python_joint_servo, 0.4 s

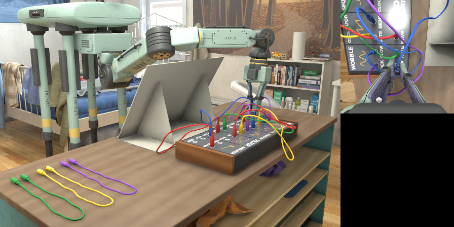R joints 18 114 -98 74 112 -96 144, 785 176 92, -1 -12 -99, -100 1 1, 11. Torso joints 599. Base. Camera 1338 -928 368, -64 73 -24, 76 65 0
arm.servo_j([0.308, 1.997, -1.709, 1.287, 1.950, -1.671, 2.521])
arm.gripper.move(0.011)
torso.move(0.599)
base.move(0.000, 0.000, 0.000)

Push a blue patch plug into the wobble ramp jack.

arm.servo_j([0.298, 1.989, -1.715, 1.273, 1.943, -1.668, 2.515])
arm.gripper.move(0.006)
